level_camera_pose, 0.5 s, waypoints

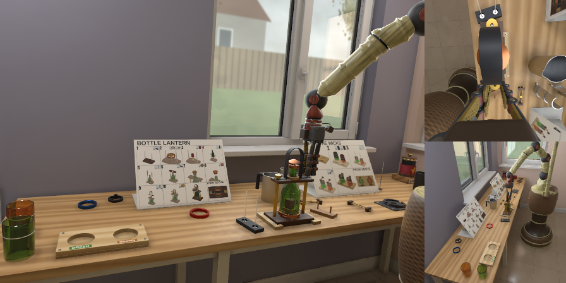R 397 280 1153, -1 100 0, -35 0 94, 22. Base. Camera 486, 1 16 99, 100 -6 0
R599570538499600500465500594022 B500500500

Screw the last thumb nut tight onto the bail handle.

R599570538500600500456500590038
